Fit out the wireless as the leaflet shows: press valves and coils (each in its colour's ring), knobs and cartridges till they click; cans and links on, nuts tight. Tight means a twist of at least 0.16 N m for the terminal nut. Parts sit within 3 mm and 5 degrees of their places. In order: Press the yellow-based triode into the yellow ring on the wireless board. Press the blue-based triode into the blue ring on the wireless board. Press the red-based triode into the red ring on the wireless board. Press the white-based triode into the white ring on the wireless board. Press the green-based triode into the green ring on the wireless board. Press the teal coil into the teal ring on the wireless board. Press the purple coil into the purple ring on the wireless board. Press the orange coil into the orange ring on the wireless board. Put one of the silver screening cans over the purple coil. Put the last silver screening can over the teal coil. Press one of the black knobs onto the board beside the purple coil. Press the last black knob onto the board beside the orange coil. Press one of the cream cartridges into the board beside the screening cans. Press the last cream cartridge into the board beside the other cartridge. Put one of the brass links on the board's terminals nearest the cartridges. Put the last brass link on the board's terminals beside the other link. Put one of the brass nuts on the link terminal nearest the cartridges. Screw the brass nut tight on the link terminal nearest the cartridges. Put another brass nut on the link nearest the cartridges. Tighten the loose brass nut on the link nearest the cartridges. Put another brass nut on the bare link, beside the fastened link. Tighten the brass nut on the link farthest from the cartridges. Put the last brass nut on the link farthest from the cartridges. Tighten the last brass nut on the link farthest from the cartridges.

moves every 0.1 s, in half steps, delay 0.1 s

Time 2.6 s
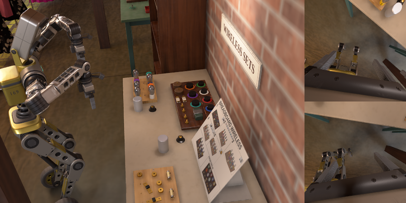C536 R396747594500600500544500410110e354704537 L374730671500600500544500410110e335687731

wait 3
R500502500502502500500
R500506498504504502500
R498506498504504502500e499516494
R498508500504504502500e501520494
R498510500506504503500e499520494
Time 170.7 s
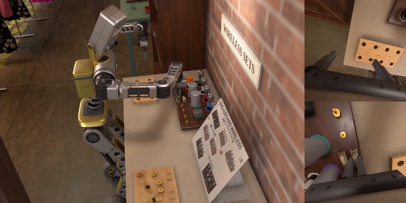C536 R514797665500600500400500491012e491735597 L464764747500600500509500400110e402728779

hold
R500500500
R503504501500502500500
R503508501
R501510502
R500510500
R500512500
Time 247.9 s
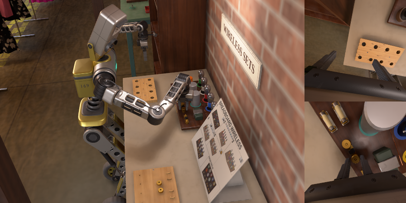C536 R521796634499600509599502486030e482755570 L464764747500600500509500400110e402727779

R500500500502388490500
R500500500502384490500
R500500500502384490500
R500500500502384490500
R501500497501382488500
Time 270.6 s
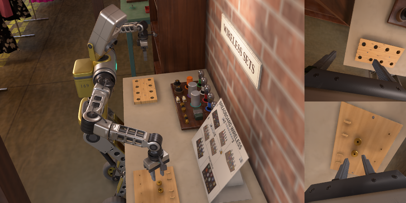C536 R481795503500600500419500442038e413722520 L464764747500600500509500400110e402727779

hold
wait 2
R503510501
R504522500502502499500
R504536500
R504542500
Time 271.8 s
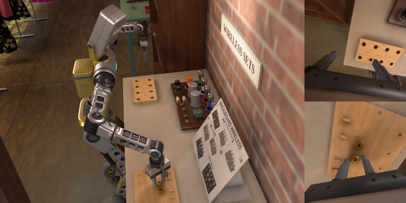C536 R482805503500600500418500442038e417723520 L464764747500600500509500400110e402727779

R500500500500500500477
hold
hold
hold
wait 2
R500482500500500500490
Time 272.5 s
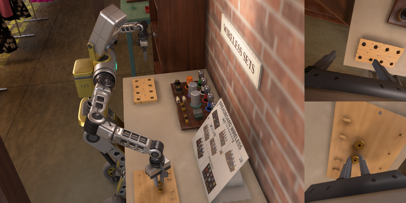C536 R482805503500600500418500442022e417723520 L464764747500600500509500400110e402727779

R503464505500498500500
R510454531500490500500
R520454559501482502500
R528466578501472502500
R531482588500466500500
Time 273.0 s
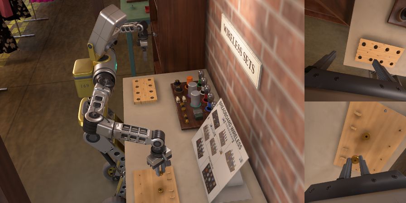C536 R486795515500600500427500432022e416723520 L464764747500600500509500400110e402727779

R532490591500464500500
R532492591500464500500
R532492591500462500500
R531490592500462500500
R531490592502464499500
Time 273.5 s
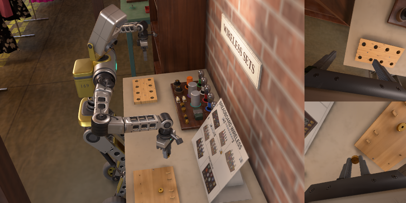C536 R495792540500600500455500411022e426727520 L464764747500600500509500400110e402727779

R532490591503464501500
R532490591501464502500
R532490591500464500500e568516518
R531492592500462500500
R532490591500462500500
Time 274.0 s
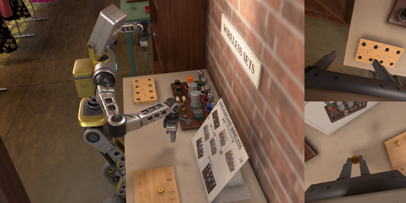C536 R504789566499600500489500401022e444732525 L464764747500600500509500400110e402727779

R531490590502464499500
R531490590502464499500
R532490591500464500500
R532490591500464500500
R532490591500464500500
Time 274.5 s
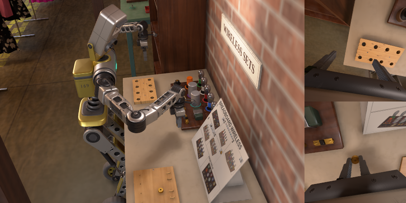C536 R513786594499600500528500404022e465736537 L464764747500600500509500400110e402727779

R531490590500464500500
R531490590502464499500e561496568
R530496591501464497500e554492569
R525512577501472497500e543506563
R520528559500482500500e529514550
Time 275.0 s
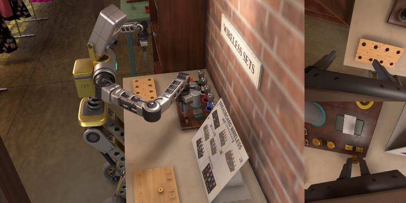C536 R521786615500600500554500416022e480737556 L464764747500600500509500400110e402727779

R512534532500490500500
R505528509
R500516500
hold
hold
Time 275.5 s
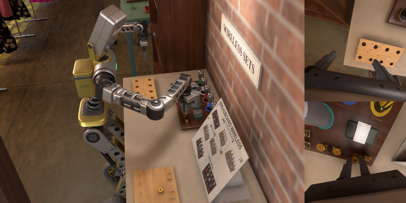C536 R522792619500600500558500418022e482739560 L464764747500600500509500400110e402727779

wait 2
R500502500
R500504500501500502500
R500508500
R500510500
R500510500
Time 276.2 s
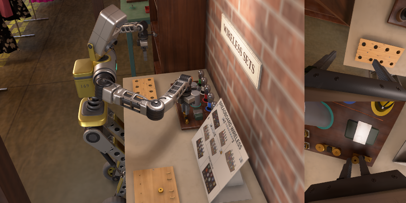C536 R522793619499600500558501418022e482740560 L464764747500600500509500400110e402727779

R500510500
R500512500
R500512500
R500510500
R500510500
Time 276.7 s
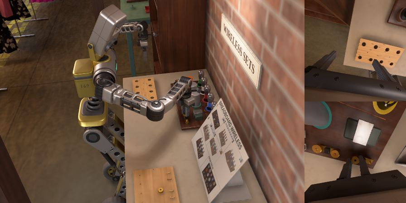C536 R522796619499600500558500418022e482741560 L464764747500600500509500400110e402727779

R500514500
R500500500
hold
hold
hold
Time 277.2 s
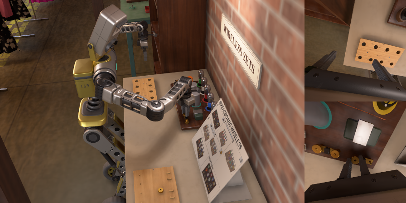C536 R522796619499600500558501418022e482741560 L464764747500600500509500400110e402727779

hold
hold
R500500500500500500510
R500500500500500500508
hold
hold
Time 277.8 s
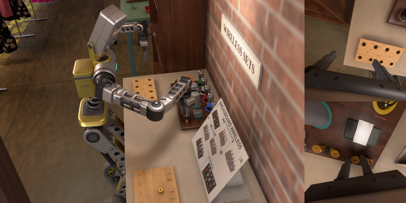C536 R522796619499600500558501418030e482741560 L464764747500600500509500400110e402727779

R500502500497500499500
R500502500489500497500
R500502500485500497490
R502500499490500498500
R500500500496514497495
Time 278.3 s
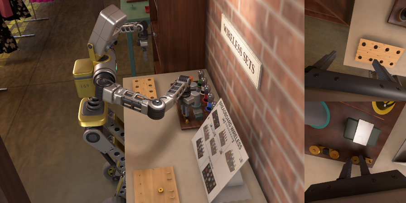C536 R522796619501600492558493419023e483740562 L464764747500600500509500400110e402727779

R500500500499558494500
R500500500500596491500
R502500499502610490500
R502500499502612490500
R502500499499614489500
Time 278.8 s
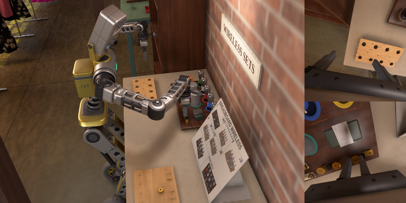C536 R522796619501600492468493406023e483742563 L464764747500600500509500400110e402727779

R502500499499614489500
R502500499501614488500
R502500499501614488500
R501500497502612490500
R501500497502612490500
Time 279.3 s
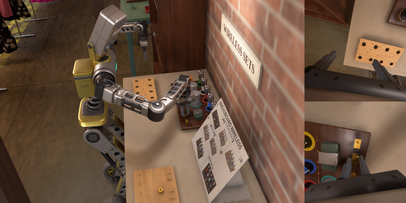C536 R522796619501600492401499484023e483745564 L464764747500600500509500400110e402727779

R501500497501614488500
R499500498499614489500
R499502498499612489500
R499502498499612489500
R499502498499614489500
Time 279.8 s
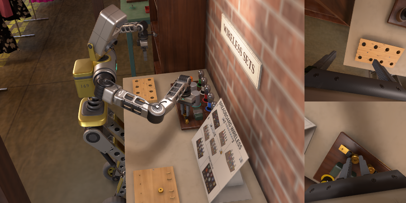C536 R522796619501600491440507580023e482749564 L464764747500600500509500400110e402727779

R499502498499614489500e499506503
R499502498499612489500
R499502498500612491500e499506503
R499502498500614491500e502494499
R500502500499614489500
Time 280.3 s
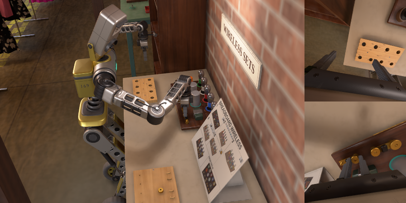C536 R522796619500600491533508594023e482750565 L464764747500600500509500400110e402727779

R500500500499612489500
R500500500502612490500e501496497
R500500500502614490500
R500500500502614490500
R500500500502612490500
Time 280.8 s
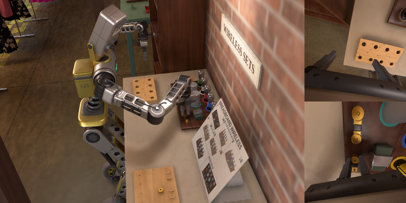C536 R522796619500600492599501515023e482751565 L464764747500600500509500400110e402727779

R500500500500598491500
R500500500499556494500
hold
hold
R500500500500500500510
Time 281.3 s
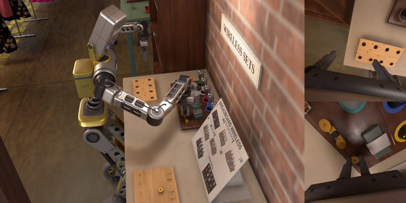C536 R522796619500600492595497470022e481753566 L464764747500600500509500400110e402727779

R500500500500500500508
R500500500500498500500
R500500500499464503500
R500500500499416507500
R500500500500390509500
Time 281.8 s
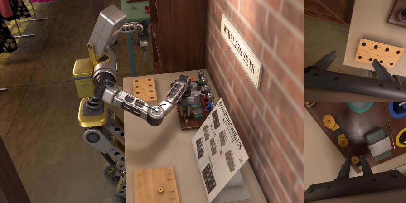C536 R522796619500600492599501511030e481752565 L464764747500600500509500400110e402727779

R500500500498384510500
R500500500498384510500
R500500500499384512500
R499500498499382512500
R500500500501382511500
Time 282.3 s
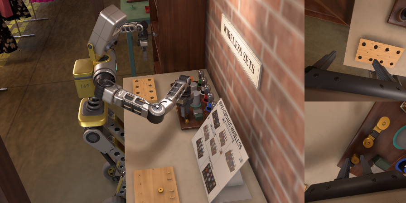C536 R522796619500600491544508590030e482747564 L464764747500600500509500400110e402727779

R500500500500384509500
R500500500498384510500
R500500500498382510500
R503500501499382512500
R500500500499384512500
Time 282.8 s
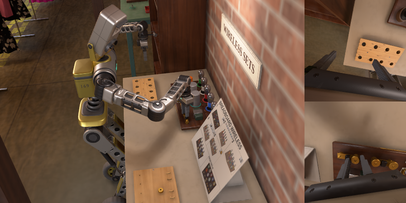C536 R522796619501600490438508578030e483744564 L464764747500600500509500400110e402727779

R500500500501384511500
R500500500500382509500
R500500500498382510500
R500498500499384512500
R500498500499384512500
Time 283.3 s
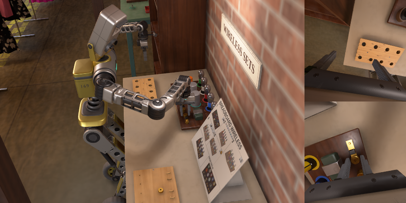C536 R522796619501600491402499478030e484740563 L464764747500600500509500400110e402727779

R500500500498384510500
R500500500500382509500
R500500500499382512500
R500500500499384512500
R501500502498384510500
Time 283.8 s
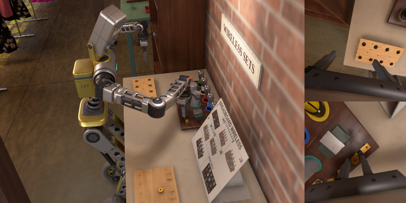C536 R522796619501600492488492401030e484738563 L464764747500600500509500400110e402727779

R500500500498384510500
R500500500499418507500
R500500500500466504489
hold
R500500500
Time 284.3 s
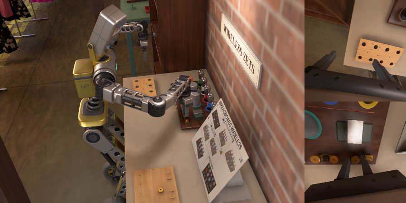C536 R522796619500600492537492407023e484737563 L464764747500600500509500400110e402727779

hold
R500500500499502498500
R500500500500536496495
R500500500501584493500
R500500500502610490500
R500500500501616488500
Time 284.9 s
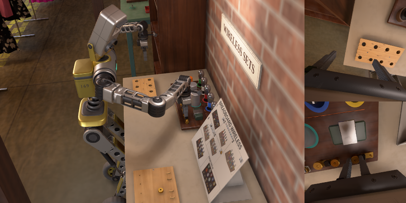C536 R522796619501600492495492400023e484738563 L464764747500600500509500400110e402727779

R500500500501618488500
R500500500502618490500
R502500499502616490500
R502500499501616488500
R502500499501618488500
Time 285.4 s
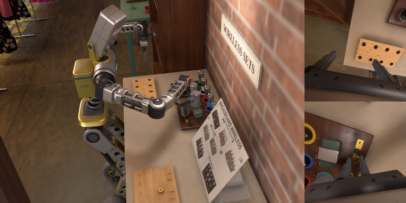C536 R522796619501600491408497461023e484741563 L464764747500600500509500400110e402727779

R499500498501618488500e499502498
R499500498501618488500
R499500498501616488500
R499500498499616489500
R499500498499618489500
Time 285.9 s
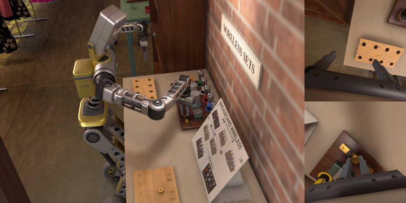C536 R522796619501600491425506566023e483743563 L464764747500600500509500400110e402727779

R500500500499618489500
R500500500499616489500
R500500500501616488500
R499500498501618488500
R499500498502618490500
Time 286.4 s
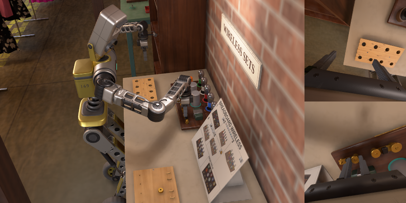C536 R522796619501600491538508592023e483746564 L464764747500600500509500400110e402727779

R500500500500618491500
R500500500500618491500
R500500500501616488500
R500500500501616488500
R500500500502616490500
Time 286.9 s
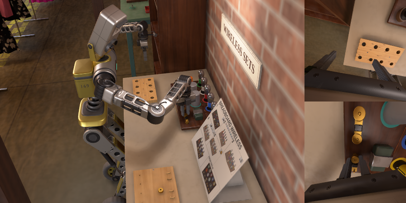C536 R522796619501600492598501517023e482751565 L464764747500600500509500400110e402727779

R500500500501582493500
R500502500500534496500
hold
R500502500500500500500
R500500500500500500510
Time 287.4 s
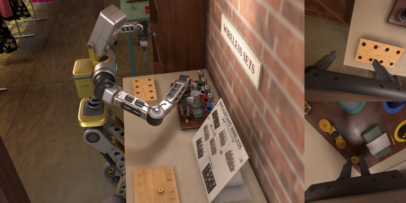C536 R522796619501600492595497469022e481752565 L464764747500600500509500400110e402727779

R500500500500500500508
R500500500500498500500
R500500500500464504500
R500500500499416507500
R500500500498390510500
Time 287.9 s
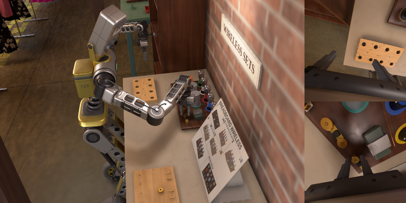C536 R522796619500600492600500500030e482751565 L464764747500600500509500400110e402727779

R500500500498384510500
R500500500499384512500
R499500498499382512500
R500500500501382511500
R500500500500384509500
